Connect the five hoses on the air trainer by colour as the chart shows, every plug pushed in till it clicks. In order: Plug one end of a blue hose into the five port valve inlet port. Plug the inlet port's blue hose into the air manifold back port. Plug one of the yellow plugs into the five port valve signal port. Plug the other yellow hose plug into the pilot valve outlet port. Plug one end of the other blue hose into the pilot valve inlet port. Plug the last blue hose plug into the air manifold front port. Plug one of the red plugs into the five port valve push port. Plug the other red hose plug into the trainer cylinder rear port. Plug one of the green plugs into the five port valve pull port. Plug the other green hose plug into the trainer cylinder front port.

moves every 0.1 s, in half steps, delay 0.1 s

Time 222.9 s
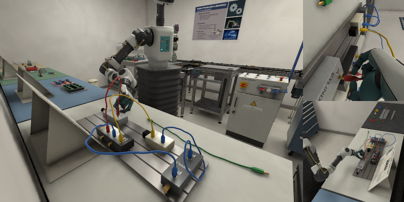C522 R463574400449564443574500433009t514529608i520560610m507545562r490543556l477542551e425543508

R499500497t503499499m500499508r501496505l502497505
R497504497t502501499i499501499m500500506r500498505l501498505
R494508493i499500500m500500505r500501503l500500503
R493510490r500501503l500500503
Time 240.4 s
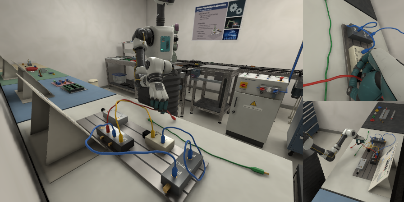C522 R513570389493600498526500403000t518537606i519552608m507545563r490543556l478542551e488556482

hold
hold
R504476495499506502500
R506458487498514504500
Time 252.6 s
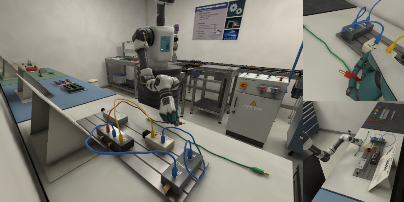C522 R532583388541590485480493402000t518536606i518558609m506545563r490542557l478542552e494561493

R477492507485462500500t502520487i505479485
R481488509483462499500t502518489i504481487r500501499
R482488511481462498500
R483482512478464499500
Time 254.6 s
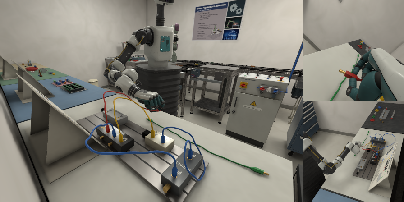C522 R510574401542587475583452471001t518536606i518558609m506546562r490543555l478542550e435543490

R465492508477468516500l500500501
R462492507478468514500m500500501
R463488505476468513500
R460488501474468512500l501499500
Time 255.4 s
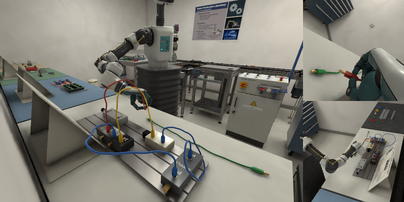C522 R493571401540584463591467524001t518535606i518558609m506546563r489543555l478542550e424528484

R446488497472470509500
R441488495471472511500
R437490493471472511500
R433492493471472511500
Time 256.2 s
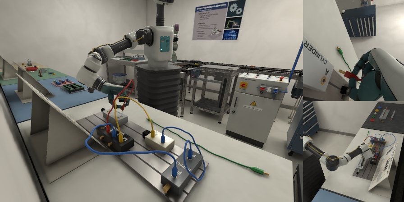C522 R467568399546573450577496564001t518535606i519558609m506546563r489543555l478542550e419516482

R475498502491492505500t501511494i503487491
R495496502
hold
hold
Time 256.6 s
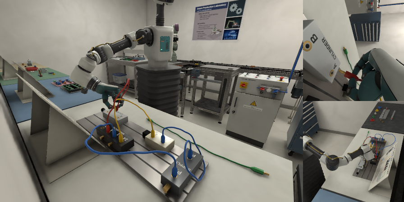C522 R464568398546572448574500567001t518535606i518557608m506546563r490543556l478542551e419515482

hold
hold
R504498502
hold
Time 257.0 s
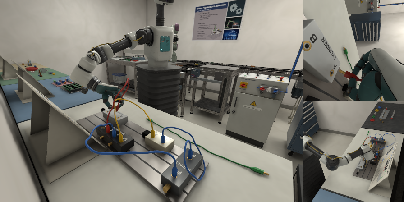C522 R464569398546572448575500567001t518535606i518557608m506546563r490543556l478542551e419515482

hold
hold
R512506488
R524514476
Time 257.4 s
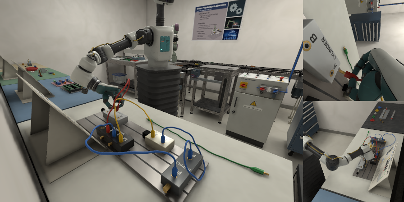C522 R464569398546572448575500567001t518535606i518557608m506546563r490543556l478542551e420516481

R529524476
R520526485
R510520493
R503510499
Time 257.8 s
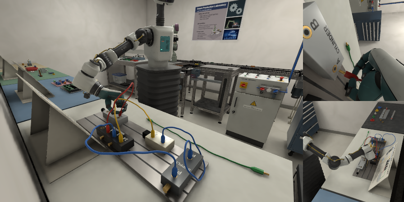C522 R468574393546572449574500567001t518535606i518557608m506546563r490543556l478542551e428525478

R501502503
R500502504
Rt501513493i503486490
Rt502516491i504483488
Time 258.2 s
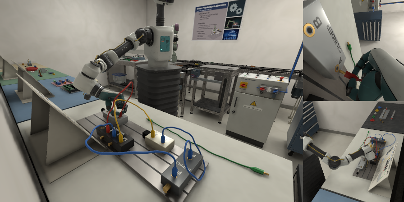C522 R468575393546572448575500567002t518535606i519557608m506546563r490543556l478542551e428525478

Rt502518489i504481486
Rt503521487i505479484
Rt503523485i505477482
R499502506498500499500t503525483i506476480
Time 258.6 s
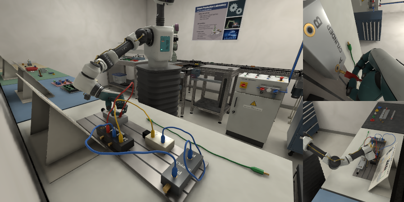C522 R468575393546572448575500567001t518535606i518557608m506546563r490543556l478542551e428525478

R497502507494500495500
R493502510491500491500
R492502512489500491500
R491502514489500491500
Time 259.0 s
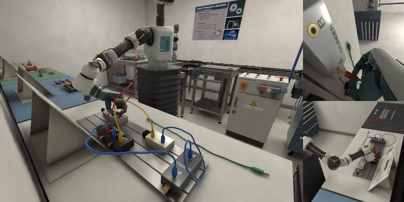C522 R467575394550567444575500567001t517536606i518558608m506546563r490543556l478542551e425524480

R491502514489500491500
R492504512491500491500
R493506510
R494506508
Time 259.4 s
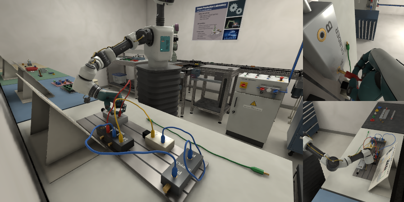C522 R466574395553560440574500567001t517536606i518558608m506546563r490543556l478542551e422521482

R494506508
R494506508
R493504510
R494504508
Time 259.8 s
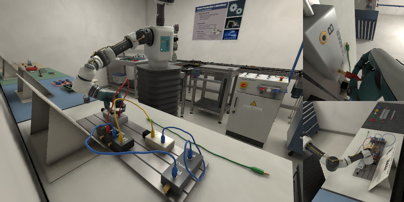C522 R466574396553560440574500567001t517536606i518558608m506546563r490543556l478542551e421520483

hold
hold
hold
hold
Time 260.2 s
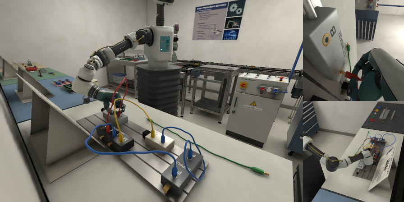C522 R465575396553560440575500567001t517536606i518558609m506546563r490543556l478542551e421520483

R497500507t505522486i506477482
R496502509499500497500t504520488i505479484
R492504512t504518489i505480485
R491504514498500499500
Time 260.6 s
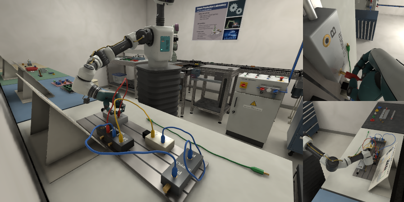C522 R465575397554559440574500567001t516535606i518558609m506546563r490543556l478542551e420520483

R490504513498500499500t504517490i504481486
R490504513498500499500
R491504511t504518489i504481488
R492504507500500500500
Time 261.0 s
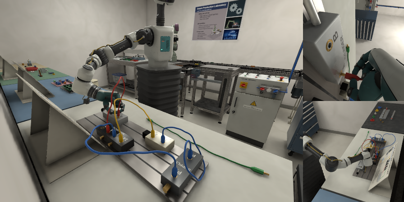C522 R464575398555558439574500567002t515535607i518558609m506546563r490543556l478542551e419518484

hold
hold
R494504504504500495500
R495506502507500490500t506525483i506476481
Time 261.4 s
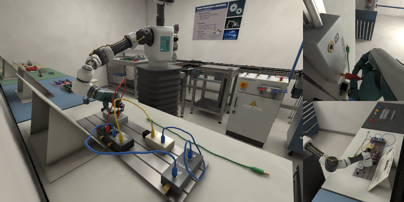C522 R464575399556557439574498567002t515535607i518558609m506546563r490543556l478542551e419519484

R497510503507500490500t506526481i506474479
R498512504504500495500
Rt507527480
R497502505502502501500i507473478
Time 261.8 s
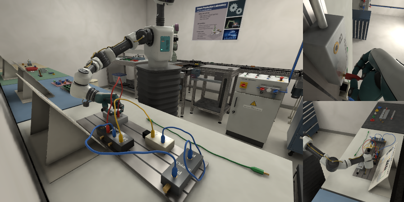C522 R463576398559555441574493567001t514536607i518558609m506546563r490543556l478542551e422522483

hold
R497502505502500501500
hold
hold
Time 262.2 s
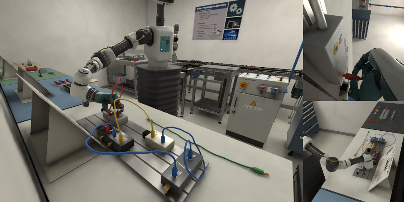C522 R463576399559556441574492567001t514536607i518558609m506546563r490543556l478542551e422522483

hold
R498506504503500497500
R499512502508500493500
R499516502510500492500
R501522503510502493500
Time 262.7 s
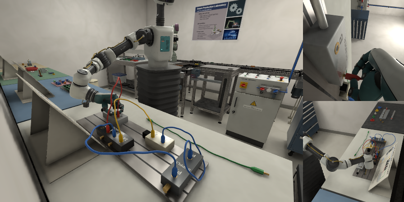C522 R463577398561555443574488567001t514536607i518558609m506546563r490543556l478542551e425524481

R501526503509502495500
R500528504509500495500
R501520503
hold
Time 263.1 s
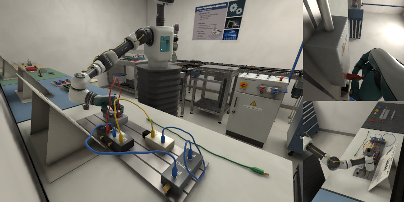C522 R463579398563554445573482566000t512537606i518558609m506546563r490543556l478542551e428527479

hold
hold
R501508503
R501500503
R501496503
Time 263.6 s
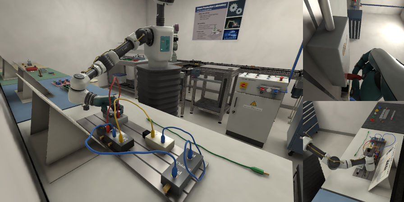C522 R463579398563555446573481566000t511537606i518559610m506546563r490543556l478542551e428526479

R501492503
R501492503
hold
hold
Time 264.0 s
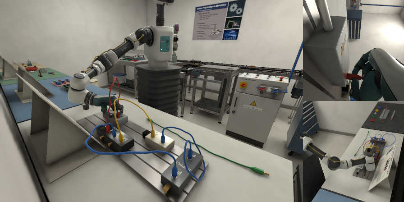C522 R463578398563555446573481566000t512537606i518558610m506546563r490543556l478542551e427526479

Rt508523483i506475480m500499501r500499500l500500501
Rt507512493i503487490m500499505r500499502
Rt505497499i500502497m500498508r500499505l501498505
R498494504t504491501i499508498m500500506r500498508l501498508
Rt504490502i499509499m500501504r500498507
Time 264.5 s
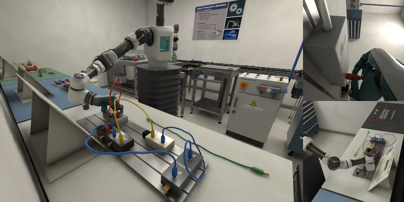C522 R463578398563555446573481566002t516535606i518560608m506544569r490542560l478540554e427526480

Rt501493501i499507500m500500502r500499506
Rt501498499i500502500m500500502r500500504
Rt500501499i500499500m500499503r500500503
hold
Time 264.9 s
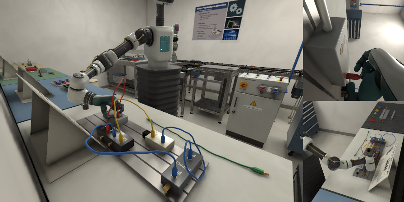C522 R463578398563555446573481566014t518527607i517568608m506544572r490540567l478540559e427526480

Rr501500501
R493484510
R478464523
R471454539507496503500r500500499
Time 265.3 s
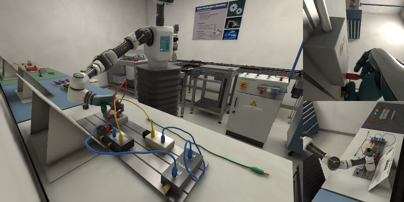C522 R462576399563555446573481566012t517528607i517567608m506543574r491540568l479540559e424523481

R479462556517486510500r499500498
R489472563526480516500
R495480559528478520500
R496484556528480521500
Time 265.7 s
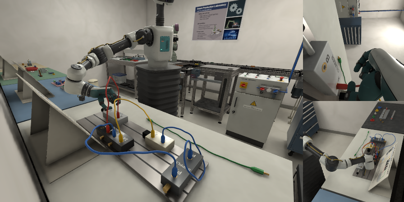C522 R457570410563566459568478570012t517528606i517567608m506543574r490540567l479540559e417513484

R495488555529480522500
R495490553529482524500
R499490550528484526500
R504492548526486530500
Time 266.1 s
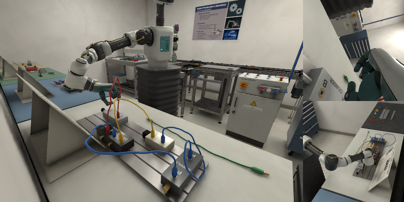C522 R456569421555581481563474573012t517528606i517567608m506543574r490540567l479540559e415508484

R510494546525488531500
R515494544524492533500
R517494543523494535500
R521494540521496536500
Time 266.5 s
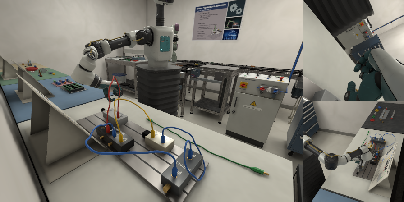C522 R457569430536593500563475573012t517528606i517567608m506543574r490540567l479540559e414506484

R526496539516498536500
R531494538514500537500
R533494537508502539500
R536492532506504536500
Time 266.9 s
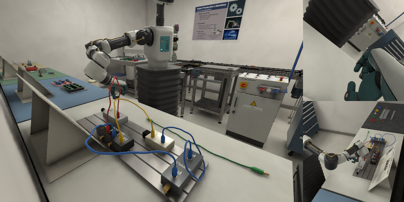C522 R461569438511599511568484572012t517528606i517567608m506543574r490540567l479540559e414507484

R534492527502506529500
R527492519500506520500
hold
hold
